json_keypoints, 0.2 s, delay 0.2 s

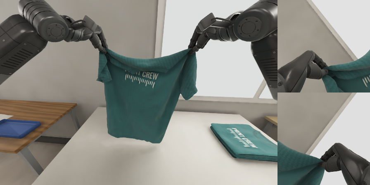R 564 -178 1451, 70 12 -71, 70 11 71, 0, tips 16 37 126, 21 50 126, 4 52 126, -12 47 122, -28 49 109. L 568 208 1452, 69 -13 -71, -70 13 -70, 0, tips 15 -38 125, 21 -52 126, 4 -54 126, -13 -47 122, -28 -49 109. Base. Head 5 24. Camera 93 8 1458, 90 8 -42, 9 -100 0
{"right": {"points": [480.8, -192.2, 1535.8, 557.4, -179.3, 1443.8, 571.4, -177.0, 1457.9], "thumb": [15.5, 37.0, 125.6], "index": [21.4, 49.9, 125.5], "middle": [3.7, 51.5, 126.2], "ring": [-12.4, 47.0, 122.0], "little": [-28.0, 49.2, 109.1]}, "left": {"points": [484.7, 223.6, 1537.6, 560.4, 209.0, 1445.1, 574.6, 206.5, 1459.3], "thumb": [15.0, -38.0, 125.4], "index": [21.3, -52.3, 126.2], "middle": [4.3, -54.2, 126.3], "ring": [-12.9, -46.7, 121.8], "little": [-28.0, -48.9, 108.7]}, "base": [0.0, 0.0, 0.000], "head": [0.086, 0.418]}

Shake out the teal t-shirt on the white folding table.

{"right": {"points": [480.6, -192.0, 1536.1, 557.2, -179.1, 1444.1, 571.2, -176.8, 1458.2], "thumb": [19.7, 74.9, 106.8], "index": [18.5, 28.6, 115.5], "middle": [4.8, 40.2, 120.4], "ring": [-12.4, 47.5, 122.0], "little": [-27.8, 49.9, 109.1]}, "left": {"points": [484.6, 223.7, 1537.7, 560.4, 209.1, 1445.3, 574.4, 206.6, 1459.4], "thumb": [19.3, -75.9, 105.9], "index": [18.8, -29.9, 116.1], "middle": [4.2, -42.7, 120.0], "ring": [-12.8, -46.6, 121.8], "little": [-27.9, -48.8, 108.7]}, "base": [0.1, -0.1, 0.000], "head": [0.086, 0.420]}
